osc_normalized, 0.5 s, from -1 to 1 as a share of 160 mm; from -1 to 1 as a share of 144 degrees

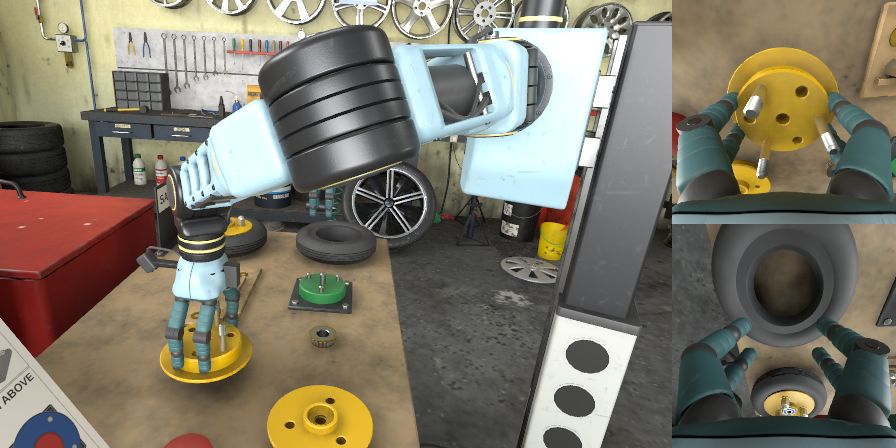R 472 -102 113, 0 0 -100, -41 91 0, 64, tips 19 -40 131, 19 40 131, -19 40 131, -19 -40 131. L 383 388 55, 1 0 -100, 33 -94 0, 82, tips 20 48 132, 19 -50 133, -19 -50 133, -19 48 133. Base. Camera -8 779 426, 42 -84 -34, -89 -46 5

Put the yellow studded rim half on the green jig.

[0.000, 0.000, 0.000, 0.000, 0.000, 0.000, -0.15, 0.000, 0.000, 0.000, 0.000, 0.000, 0.000, 0.000, 0.000, 0.000, 0.000, 0.000, 0.000, -0.090, -0.808, 0.107, 0.001, -0.001, 0.016, -0.20, 0.000, 0.009, 0.005, 0.000, -0.015, 0.008, 0.000, -0.006, 0.006, 0.000, 0.008, 0.004, 0.000, 0.000, 0.000]
